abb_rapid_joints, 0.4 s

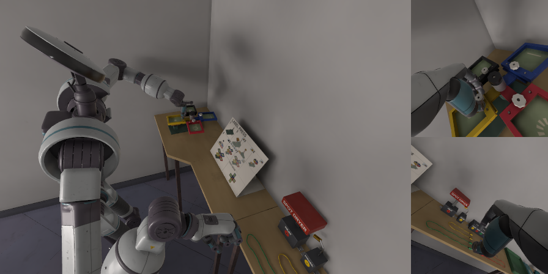R joints -6 41 55 141 49 -90 3, 394 -576 350, 27 -26 -93, 95 -11 30, 21, tips 22 29 153, 22 87 155, 8 54 92. L joints 90 76 -102 113 43 -85 114, 569 538 115, 0 1 -100, -37 -93 -1, 15, tips 21 -40 152, 34 -75 154, 9 -76 153. Torso joints 555. Base. Camera 200 -827 1019, 30 72 -62, 93 -36 3
T_ROB_R: MoveAbsJ [-6.5,41.5,55.1,140.9,48.6,-89.7,3.4], vmax, fine, tool0;
T_ROB_R: g_MoveTo 21.2;
T_ROB_R: Set_thumb [21.5,29.2,152.9];
T_ROB_R: Set_index [22.5,87.5,154.9];
T_ROB_R: Set_middle [8.1,54.1,92.5];
T_ROB_L: MoveAbsJ [90.1,76.4,-101.9,112.8,43.3,-84.8,114.5], vmax, fine, tool0;
T_ROB_L: g_MoveTo 15.0;
T_ROB_L: Set_thumb [21.0,-40.2,152.3];
T_ROB_L: Set_index [33.6,-74.7,153.6];
T_ROB_L: Set_middle [8.8,-76.4,153.0];
Set_torso [554.6];
Set_base [0.0,0.0,0.0];

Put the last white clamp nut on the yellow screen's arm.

T_ROB_R: MoveAbsJ [-6.4,41.6,55.0,140.8,48.6,-89.7,3.5], vmax, fine, tool0;
T_ROB_R: g_MoveTo 21.7;
T_ROB_R: Set_thumb [21.6,29.0,152.9];
T_ROB_R: Set_index [22.3,87.2,154.9];
T_ROB_R: Set_middle [8.0,54.2,92.7];
T_ROB_L: MoveAbsJ [90.0,76.2,-101.9,112.6,43.3,-84.6,114.6], vmax, fine, tool0;
T_ROB_L: g_MoveTo 17.0;
T_ROB_L: Set_thumb [21.0,-39.1,152.4];
T_ROB_L: Set_index [33.7,-75.9,153.7];
T_ROB_L: Set_middle [8.8,-77.5,153.1];
Set_base [-0.1,-0.1,0.0];
